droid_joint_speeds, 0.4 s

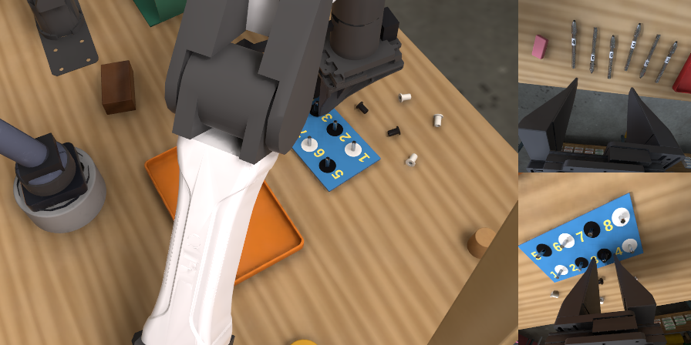R joints 41 38 75 66 90 41, 340 -14 25, 0 0 -100, 0 100 0, 26. L joints 0 28 72 83 88 2, 399 293 113, -5 -4 -100, -3 100 -3, 75. Camera 129 -445 659, 14 49 -86, 92 -38 -7

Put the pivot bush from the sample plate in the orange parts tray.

[0.00, 0.00, 0.01, -0.01, 0.00, 0.00, 0.95, 0.00, 0.00, 0.00, 0.00, 0.00, 0.00, 0.00]
